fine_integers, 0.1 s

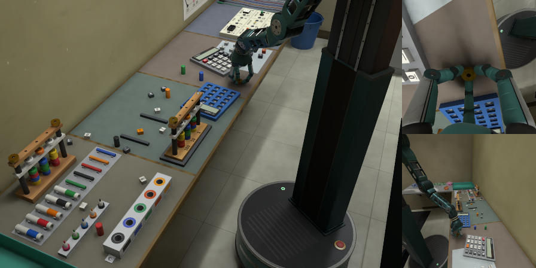R 46 -445 18, -1 0 -100, 32 95 -1, 23, tips 0 -20 151, 17 10 152, -17 10 151. Base. Camera 998 833 1008, -39 -67 -63, -86 51 0
4615,-44459,1811,-5104,-30955,82,2320,0,-2016,15148,1691,977,15153,-1732,1000,15116,0,0,0

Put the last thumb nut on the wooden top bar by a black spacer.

5078,-44209,5163,-4974,-30979,99,850,0,-834,14560,93,-23,14255,-333,201,14415,-2,-2,1
